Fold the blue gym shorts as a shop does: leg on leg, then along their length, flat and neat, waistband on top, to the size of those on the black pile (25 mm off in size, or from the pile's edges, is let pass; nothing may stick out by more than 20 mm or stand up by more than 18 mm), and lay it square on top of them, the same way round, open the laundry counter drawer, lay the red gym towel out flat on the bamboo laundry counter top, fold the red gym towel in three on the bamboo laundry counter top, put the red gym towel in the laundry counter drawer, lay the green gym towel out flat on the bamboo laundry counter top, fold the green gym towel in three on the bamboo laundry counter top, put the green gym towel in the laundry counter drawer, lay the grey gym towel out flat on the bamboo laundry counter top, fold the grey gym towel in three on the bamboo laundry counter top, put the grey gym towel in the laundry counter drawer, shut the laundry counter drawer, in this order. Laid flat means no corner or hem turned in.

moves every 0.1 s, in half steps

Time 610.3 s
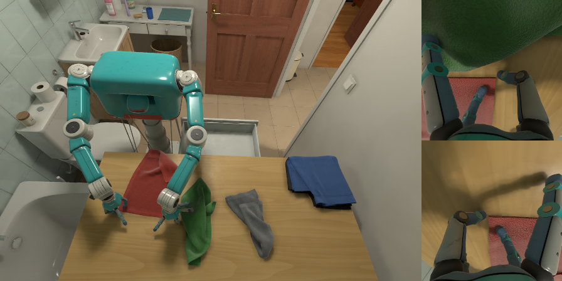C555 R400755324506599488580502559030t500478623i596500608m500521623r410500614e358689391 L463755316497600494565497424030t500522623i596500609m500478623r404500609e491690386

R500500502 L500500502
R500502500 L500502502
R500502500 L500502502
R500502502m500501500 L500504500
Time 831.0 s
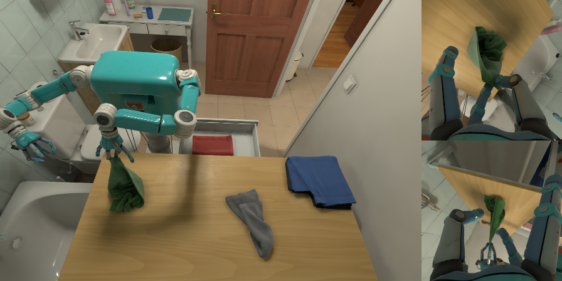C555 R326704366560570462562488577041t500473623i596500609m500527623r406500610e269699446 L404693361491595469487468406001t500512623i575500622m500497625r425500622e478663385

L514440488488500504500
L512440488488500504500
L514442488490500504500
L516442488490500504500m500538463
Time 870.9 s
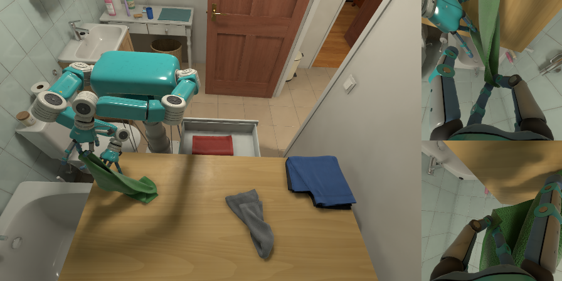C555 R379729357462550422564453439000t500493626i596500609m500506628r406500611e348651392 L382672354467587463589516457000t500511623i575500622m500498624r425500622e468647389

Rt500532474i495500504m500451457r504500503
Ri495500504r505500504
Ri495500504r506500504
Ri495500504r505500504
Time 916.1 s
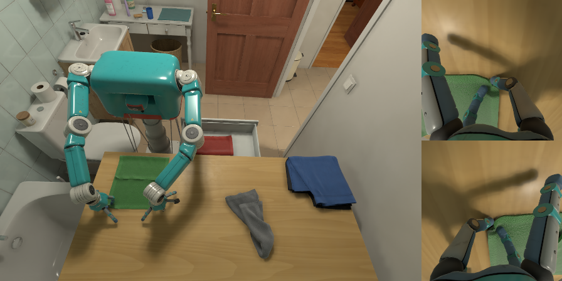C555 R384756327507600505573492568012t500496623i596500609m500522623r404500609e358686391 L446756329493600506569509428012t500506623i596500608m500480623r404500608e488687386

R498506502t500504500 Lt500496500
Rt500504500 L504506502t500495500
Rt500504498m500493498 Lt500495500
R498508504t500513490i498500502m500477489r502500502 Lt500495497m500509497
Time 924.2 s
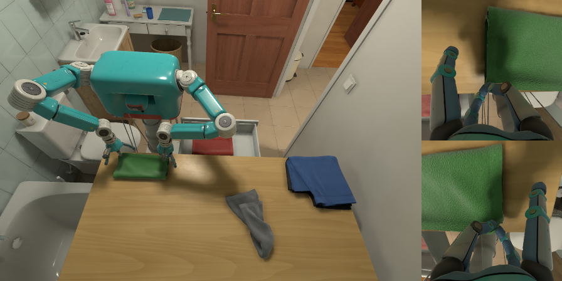C555 R386748394510599488436516575001t500502620i584500618m500516621r424500622e332641395 L447748392489599488433484428000t500493617i575500622m500486622r424500622e524681398

hold
hold
L502498500
hold
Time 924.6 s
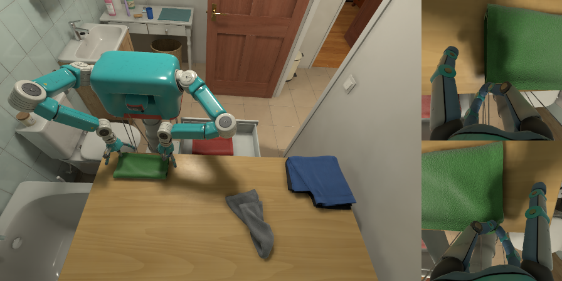C555 R386748395511599488436516575001t500502620i584500618m500516621r424500622e332641395 L447748393489599488432484428000t500493617i575500622m500486622r424500622e525681398

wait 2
Rt500520482m500469478 Lt500485487m500532475
Rt500509490i504500497m500478486r495500497 Lt500496494i506500497m500523484r495500497
Rt500487500m500497498r486500492 Lt500518504i514500492m500502497r488500493
Rt500471503i509500493m500512503r486500492 Lt500532505m500486501r485500491
Rt500470503i509500493m500517504r489500493 Lt500531505i515500490m500481502r485500490
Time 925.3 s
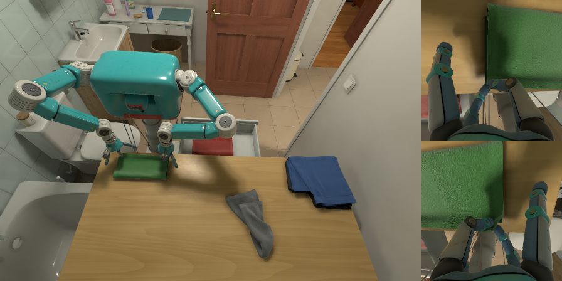C555 R386748395510599488436516575011t500490621i586500617m500515620r413500616e332641395 L448748393489599488432484428008t500507620i585500617m500486620r415500617e525681398

Rt500477502m500517504r493500495 Lt500526503i511500492m500482503r489500492
Rt500491500m500508501 Lt500511501m500491501
Rt500499500r496500497
Ri503500497r496500496 Lt500499500
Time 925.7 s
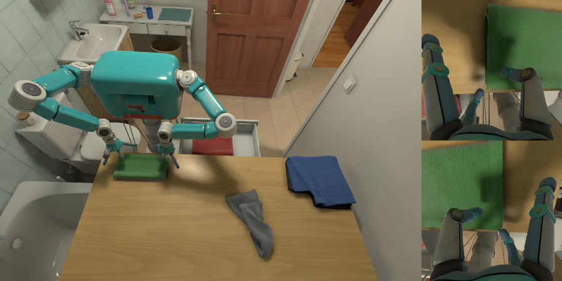C555 R386748395510599488436516575047t500470623i592500612m500530623r406500610e332641395 L448748393489599488432484428047t500530623i596500609m500470623r404500609e525681398

Ri503500497 Lt500499500
Lm500501500
Ri502500498r498500498
Rr498500498
Rr498500498
hold
Ri504500497r496500496
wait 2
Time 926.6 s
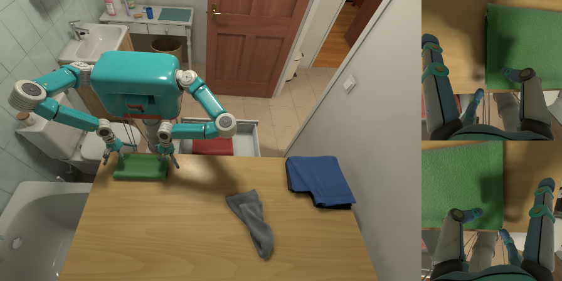C555 R386748395510599488436516575046t500470623i592500613m500530623r408500612e332641395 L448748393489599488432484428046t500530623i596500609m500471623r404500609e525681398

R500490504498506500500i503500497 L498488504500494500500
R502482506498512500500i503500497 L496480508500488500500
R502474510500516500500i503500497 L494474510498486500500
R504472512500518500500i502500498 L494474512498484502500
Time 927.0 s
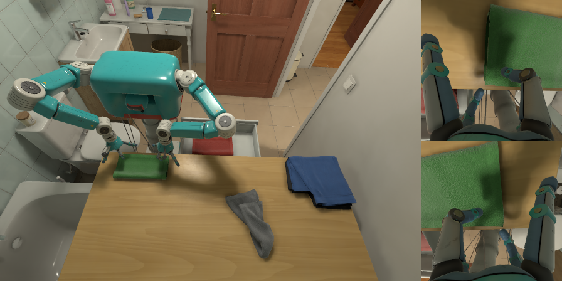C555 R386745396509599487442516580046t500470623i593500612m500530623r408500612e332639396 L447745394490599487438484424046t500530623i596500609m500471623r404500609e524680398

R504474508498516500500 L496474512498484502500e496486496
R502478508498514500500 L496478508498486500500e496486494
R500486506i502500498 L496486506e494490494
Ri502500498 L498494502500498500500e498498498
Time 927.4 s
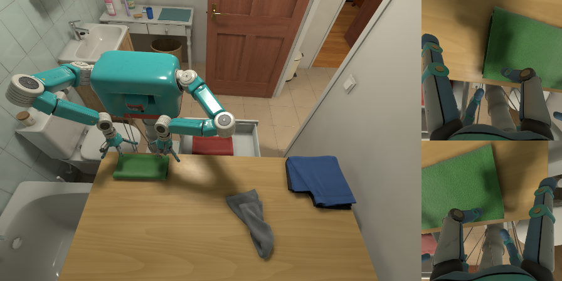C555 R387741397508598485450517585046t500470623i592500613m500530623r408500612e332636397 L446741396491598485445482418046t500530623i596500609m500471623r404500609e523677397

Ri502500498
hold
R500498502500502500500
Ri504500497r498500498
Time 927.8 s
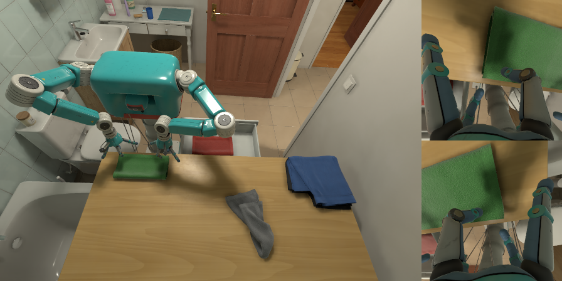C555 R387741397508599485450517585046t500470623i590500614m500530623r408500612e332636397 L446741396490598485445482418046t500530623i596500609m500471623r404500609e523677397

hold
hold
Ri503500497r498500498
Ri503500497
Ri503500497
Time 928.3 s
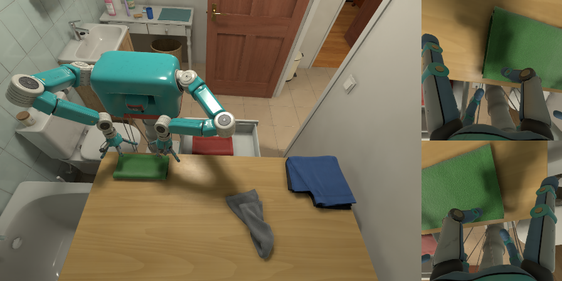C555 R387741397508599485450517585046t500470623i593500612m500530623r410500614e332636397 L446741396491598485445483418046t500530623i596500609m500471623r404500609e523677397

Ri502500498
Rr496500497
hold
R502502500i502500498 L500502502500498500500
R502510500500504498500i502500498r497500497 L498512502500496500500
R502520500498506498500i502500498r497500497 L496520500498494502500
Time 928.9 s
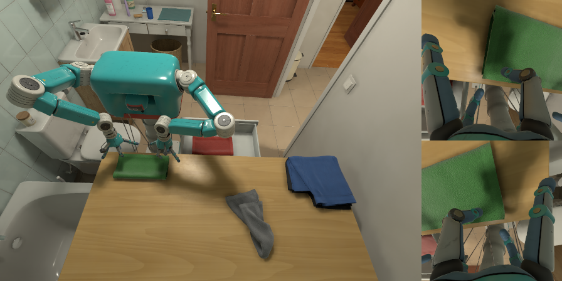C555 R387742397508598485451517586046t500470623i591500613m500530623r407500611e332638397 L446742396491598485447483417046t500530623i596500609m500471623r404500609e522679397

R502524498498508498500r497500497 L494526500498492502500
R502526498498510498500r498500498 L494528502498490502500
R502528500498510498500 L496528500498490502500
R502526500498508498500 L496526500498492500500
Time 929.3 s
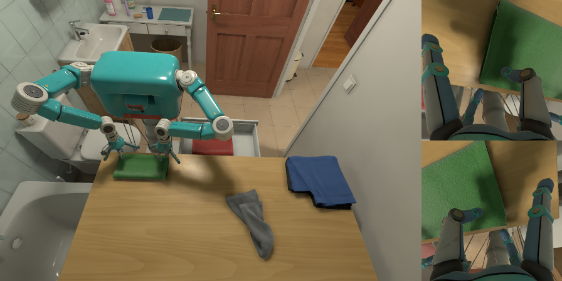C555 R387749396509598483457519588046t500470623i590500614m500530623r408500612e333644394 L445749395490598483453481414046t500530623i596500609m500471623r404500609e521684397

R502522498498506498500r498500498 L496522500498492500500
R502514498498506500500r498500498 L496516502498494500500
R500506502r498500498
hold
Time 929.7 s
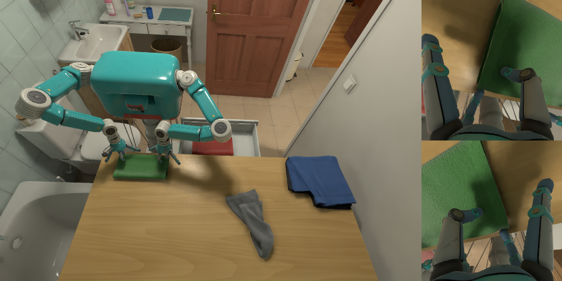C555 R388752396508598481461520590046t500470623i590500614m500530623r410500614e334648392 L444753395491598482456480412046t500530623i596500609m500471623r404500609e520688396

hold
Rr496500497
R500498500 L500498500
R500500500 L500500500
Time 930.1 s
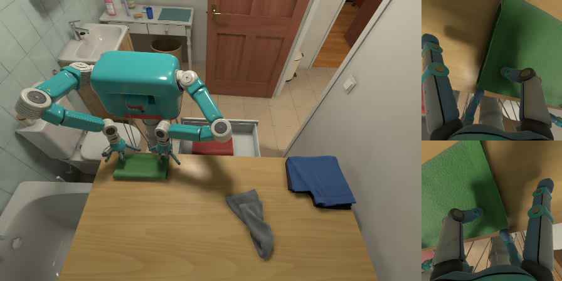C555 R388753396508598481461520590046t500470623i590500614m500530623r408500612e334648392 L444753395491598482456480412046t500530623i596500609m500471623r404500609e520688396

R500502500r497500497 L500502500
R502504500r497500497 L500504502
R502504500r497500497 L500504502
R500504502r498500498 L500502500
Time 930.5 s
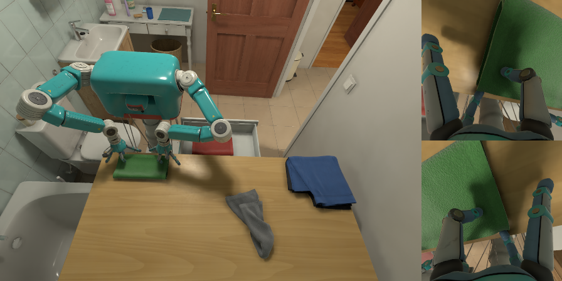C555 R388754396508598481461520590046t500470623i590500614m500530623r407500612e334649392 L444754395491598482456480412046t500530623i596500609m500471623r404500609e520689397

R500504502 L500502500
R500502500 L500502500
R500502500r498500498 L500502500
R500504500r498500498 L500502500
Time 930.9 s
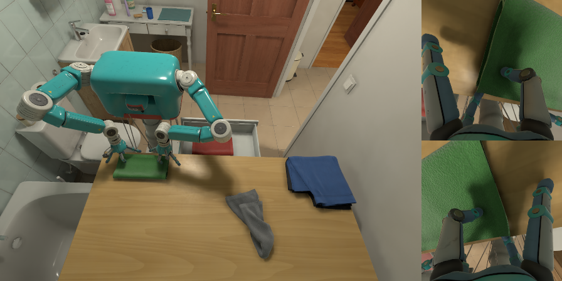C555 R388755396508598481461520590046t500470623i590500614m500529623r409500613e334650392 L444755395491598482456480412045t500530623i596500609m500471623r404500609e520689397

R500504500r498500498 L498504500
R502504498 Lm500499501
L500502500
Rr496500497
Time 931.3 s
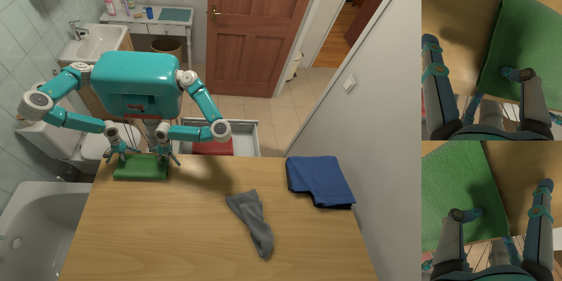C555 R388755396508598482461520590045t500470623i590500614m500529622r410500614e335651392 L444755395491598482456480412044t500530623i596500609m500472622r404500609e520689397

Rm500502502 Lm500497502
hold
Rr497500497
Rt500505500i506500495m500497501r497500497 Lt500495500m500503501
Rr497500497
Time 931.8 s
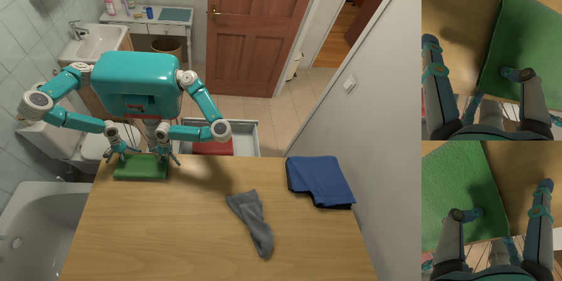C555 R388755396508598482461520590044t500471623i591500613m500528622r407500612e335650392 L444755395491598482456480412043t500529623i596500609m500472623r404500609e520689397

R500502498t500505500m500497501 Lt500495500m500504501
Rt500505500m500497501 Lt500495500m500504501
Rt500505500m500497501 Lt500495500m500504501
Rt500506500i501500499m500496501 Lt500494500m500504501
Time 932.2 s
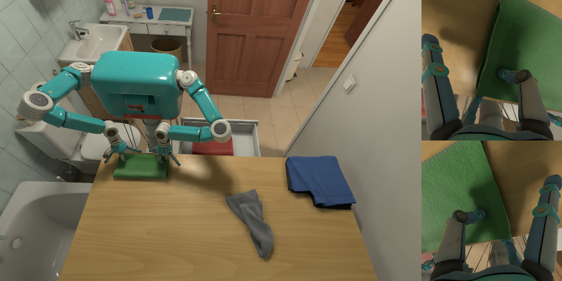C555 R388755395508598481461520590035t500476624i596500609m500524623r407500611e335651392 L444755395491598482456480413033t500524624i596500609m500478623r404500609e520689397

Rt500506499m500496500 L500502500t500494499m500505500
Rt500507499m500496500 Lt500493499m500505500
R498502502t500507499m500495500 Lt500493499m500505500
R498502502500500500500t500502499 L502502502t500499499m500505500
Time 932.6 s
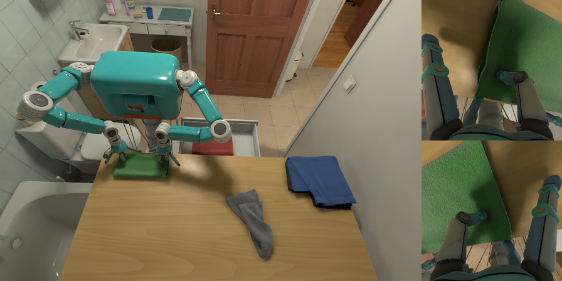C555 R388755395509598481461521590026t500480624i595500610m500519623r407500611e335651392 L443755394491598481456479413024t500520624i596500609m500482623r404500609e520690397

R498504504m500496500 L502504502m500505500
Rm500495500 Lm500506500
Lm500505500
Rt500501499m500496500 Lm500506500
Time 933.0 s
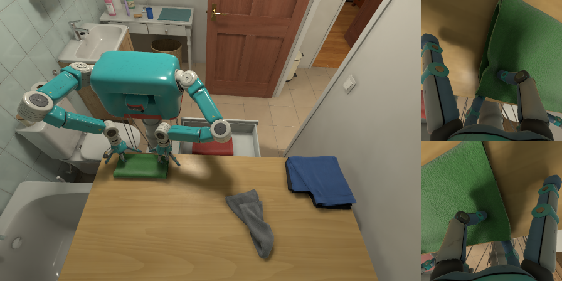C555 R388756395509598481461521590023t500479623i595500610m500515623r407500611e334651392 L444755394491598481456479413020t500522623i596500609m500488624r404500609e520690397

R498504502t500501500m500495500 Lm500506500
Rm500495500 Lt500499500m500506500
Rt500501500m500495500 L502504502m500507499
R500504500m500495500 Lt500499500m500508501
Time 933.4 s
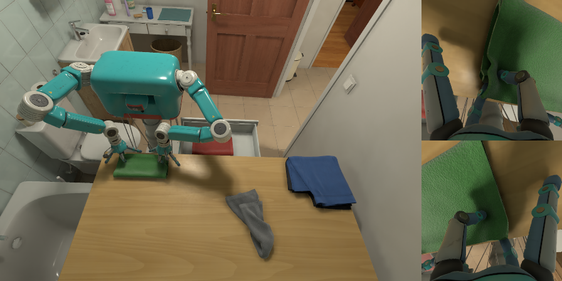C555 R388756395509598481461521590019t500478624i595500610m500511623r407500611e334651392 L444755395491598481456479413016t500522623i596500609m500493624r404500609e520690397

Rm500494500 Lt500499500m500508501
Rm500494500 Lt500498499m500508500
Rm500493501 L500504498t500488495i498500501m500515488r501500501
Rm500492501 L500504498t500478489i496500503m500527476r503500503
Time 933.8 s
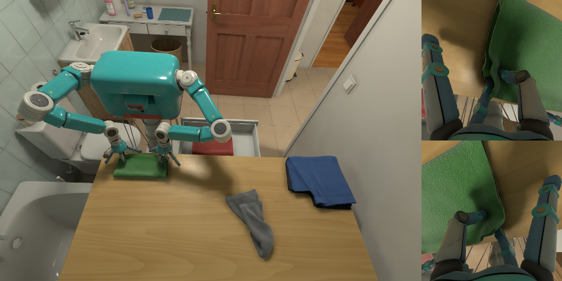C555 R388756395509598481461521590015t500478624i595500610m500506624r407500611e335651392 L444755395491598481456479413009t500523623i595500609m500500625r404500609e520690397

Rm500492500 Lt500473484i495500504m500532466r506500505
Rt500512495i500500499m500486489r498500498 Lt500475486i495500504m500528472r506500505
Rt500521490i498500502m500475478r501500501 Li495500504r506500504
R498502500t500528484i495500504m500468467r503500503 L502502502t500477487i495500504r505500504
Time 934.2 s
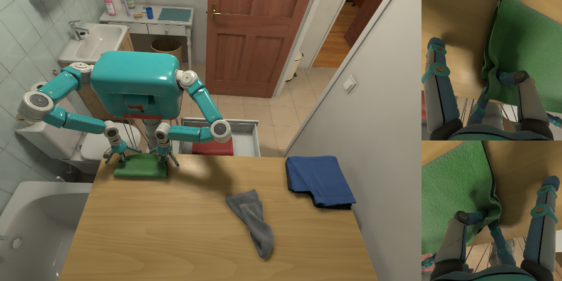C555 R388756395509598481461521590005t500480623i593500611m500498622r407500612e335651392 L443756394490598481456479413003t500519622i590500614m500502622r410500614e520690397

Rt500525486i495500504m500471472r505500504 L502504502i494500504r506500504
R496504504i494500504r505500504 Li494500504r506500504
Ri495500504r505500504 Li494500504r504500503
R496504502i495500504 Li494500503r504500502
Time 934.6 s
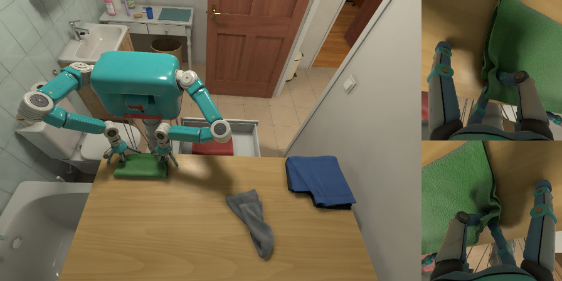C555 R388756395509598480461522589004t500481622i587500616m500498622r412500616e335651391 L443756394490598481456479413003t500519622i584500618m500502622r416500618e520690397

Ri495500503r503500502 Li495500503r502500501
R496506502i498500501 Lr501500500
Li497500502r502500501
R496504504r501500501 Li498500501r503500501
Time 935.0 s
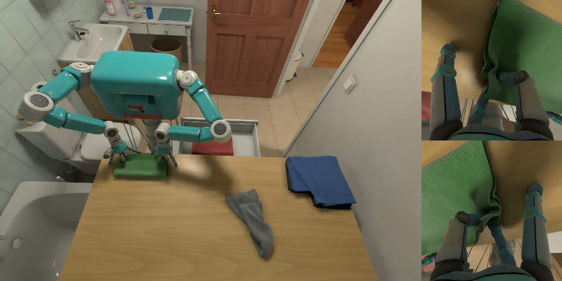C555 R388756395509598480461522589004t500481622i581500620m500498622r415500618e335652391 L443756394490598481456479413003t500519622i578500621m500502622r419500619e520690397

Li499500500r504500502
hold
R496506502 L502504502r503500501
Rr499500500 Li498500501
Lr502500501
hold
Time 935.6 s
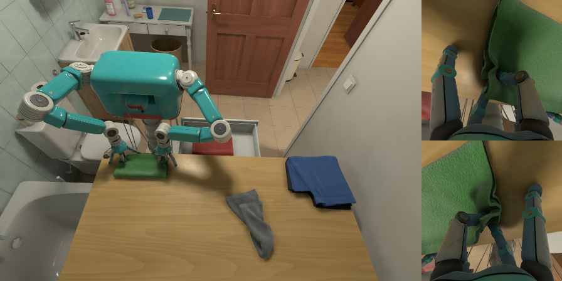C555 R388756395509598480461522589004t500481622i580500620m500498622r416500618e335652391 L443756394490598481456479413003t500519622i576500622m500502622r424500622e520690397

Rr501500500
R496504504r502500501
Rr503500502
R496506502r504500502
hold
Rr501500500
Rr502500501
R496504504r502500501
Rr503500501
R496506502
Rr502500501
hold
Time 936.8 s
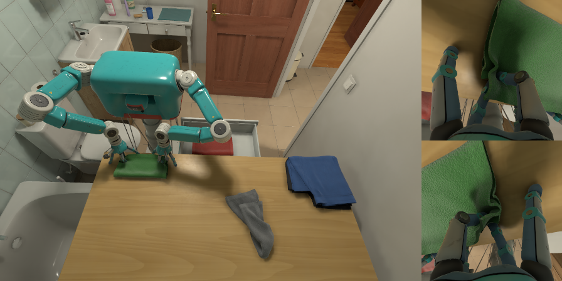C555 R388756395509598480461522589004t500481622i580500620m500498622r424500622e335652391 L443756394490598481456479413003t500519622i575500622m500502622r424500622e520690397

hold
hold
R496490504 L502490502500500500500
R496476502500500500500 L502476502
R498466500498500500500 L500464500498500500500
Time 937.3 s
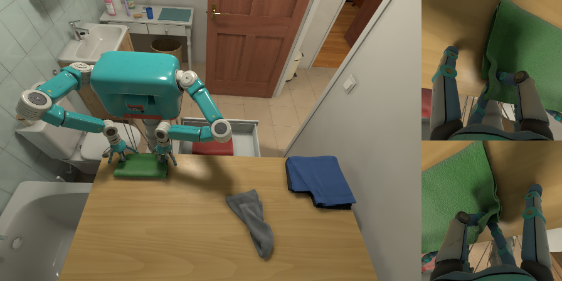C555 R388753395509598480461522589004t500481622i580500620m500498622r424500622e334650392 L443753394490598481456478413003t500519622i575500622m500502622r424500622e520689397

R500460500496502500500 L500460500496500502500
R500458500496502498500 L500458500
R500456498496500498500 L500456496496500502500
R500454496 L500454494496500502500
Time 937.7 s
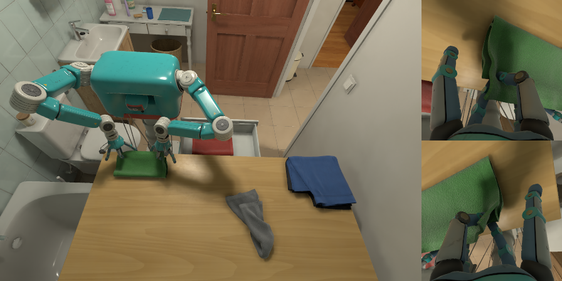C555 R388744394510597477461525589004t500481622i580500620m500498622r424500622e332642395 L443744393488597478456475413003t500519622i575500622m500502622r424500622e521684396

R500454494496500498500 L500454492496500502500
R500454494494500498500 L500456492496500502500
R500456492 L500456490496500502500e500464500
R500458490496500498500 L500456490496500502500e506466502
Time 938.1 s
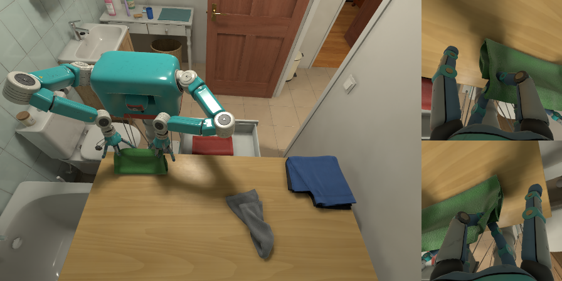C555 R388735392511596474462528588004t500481622i580500620m500498622r424500622e329635399 L443734391487596475457472414003t500519622i575500622m500502622r424500622e522677396

R502458490494502498500 L500458488494500502500
R502460490494502498500 L500462486494500502500
R502464486496504498500 L502464484494500502500
R499464480496504498500 L501464478494502502500
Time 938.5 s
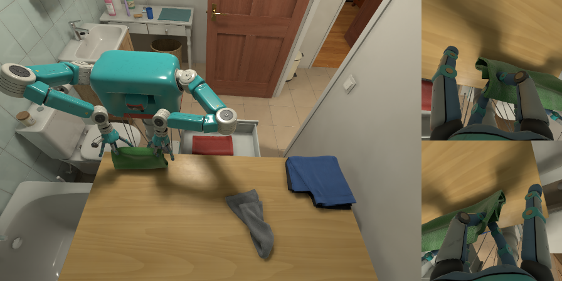C555 R388726389512595471464532588004t500481622i580500620m500498622r424500622e327629402 L443726387485595471457468416003t500519622i575500622m500502622r424500622e523672397

R499466476494504498500 L501466474494504502500
R501468474494504496500 L501468470
R501470470496504496500 L501470468494502500500
R501472466496504498500 L501472466494502500500
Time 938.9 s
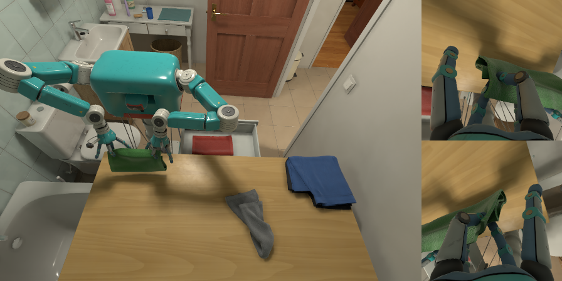C555 R389720382513593467467536588003t500481623i580500620m500498622r424500622e324626405 L443720380484593468456464418003t500519622i575500622m500502622r424500622e525668398

R501476466496504498500 L503474464494502502500
R503478468496504498500 L503478464494502502500
R501480470496504498500 L503480468
R501482472496504498500 L501482470496502500500
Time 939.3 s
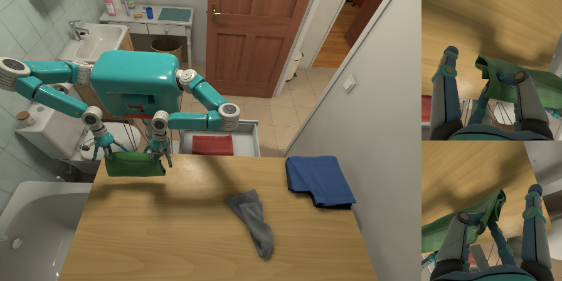C555 R389716375513592464470539587003t500481623i580500620m500498622r424500622e323625406 L444716372483592466455461419003t500519622i575500622m500503622r424500622e526666399

R501486474496504498500 L501486474
R500490486 L502490484
L500494496498500502500
hold
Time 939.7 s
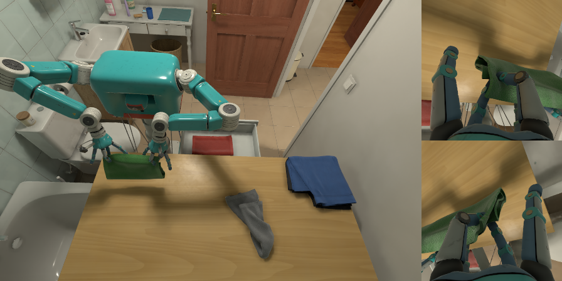C555 R389715372514592463471540587003t500481623i580500620m500498622r424500622e323625406 L444714369482592464455460420003t500519622i575500622m500503622r424500622e526665399

R500498502
hold
hold
hold
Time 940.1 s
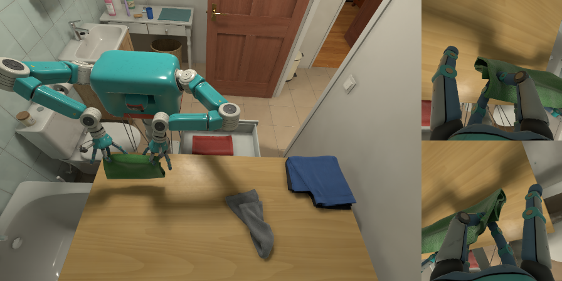C555 R389715372514592463471540587003t500481623i581500620m500498622r424500622e323625406 L444714369482592464455460420003t500519622i575500622m500503622r424500622e526666399

hold
hold
hold
hold
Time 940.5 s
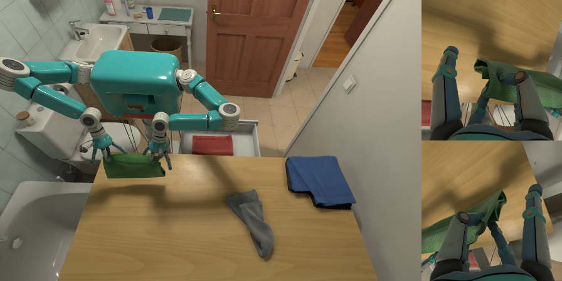C555 R389715372514592463471540587003t500481623i581500620m500498622r424500622e323625406 L444714369482592464455460420003t500519622i575500622m500503622r424500622e526666399

hold
hold
hold
hold
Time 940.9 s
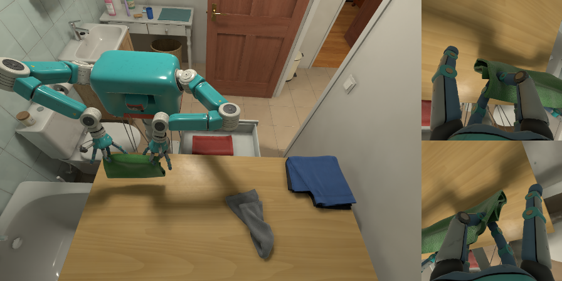C555 R389715372514592463471540587003t500481623i581500620m500498622r424500622e323625406 L444714369482592464455460420003t500519622i575500622m500503622r424500622e526666399

hold
hold
hold
hold
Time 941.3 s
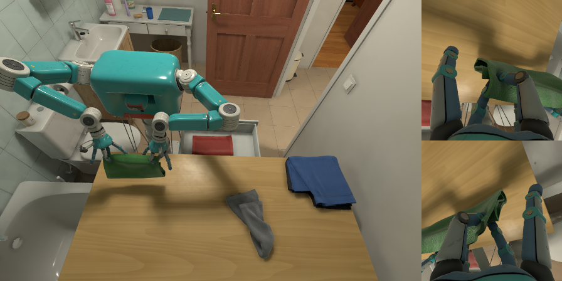C555 R389715372514592463471540587003t500481623i581500620m500498622r424500622e323625406 L444714369482592464455460420003t500519622i575500622m500503622r424500622e526666399

hold
R504496498500502498500 L504496490500504498500
R510496492498506498500 L509496478498506498500
R512496488498508498500 L511496470498506500500
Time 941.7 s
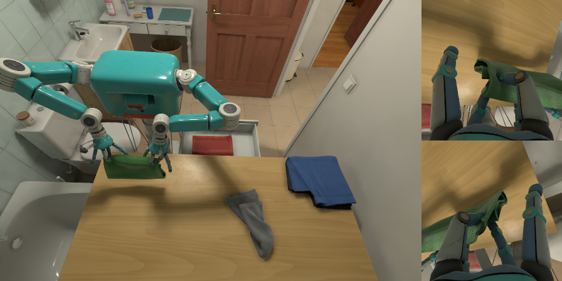C555 R390715371513591462474541588003t500481623i581500620m500498622r424500622e324625405 L445714366481591464452460422003t500519622i575500622m500503622r424500622e526666399

R514494486498508498500 L511496468498506500500
R514494486498508496500e516500500 L511494466496508500500e506496506
R516494486498508496500 L511494464496508500500
R518494483498510496500 L513494462496508500500
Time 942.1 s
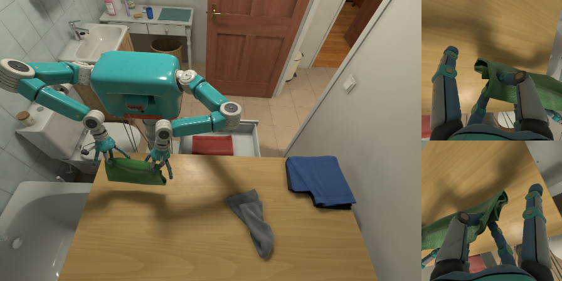C555 R394714367513591460481542589003t500481623i581500620m500498622r424500622e327626405 L447714357479591463448458425003t500519622i575500622m500503622r424500622e527665400

R517492481498510496500 L513494458496508498500
R517494481498510496500m500472473 L513496456496510498500
R517494479498510494500 L511496456496510500500
R521496479498510494500 L513494456496510500500
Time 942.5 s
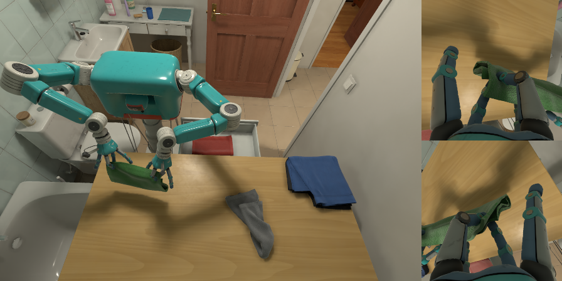C555 R398713362513590458489544589003t500481622i581500620m500498622r424500622e331627403 L450713347477590463443456430003t500519622i575500622m500503622r424500622e527666400

R521496479498512496500 L513494454496510500500
R521494479498512496500 L513494454496510498500
R521494479498512494500 L513494454494510498500
R521494477498512494500 L511494452494510500500
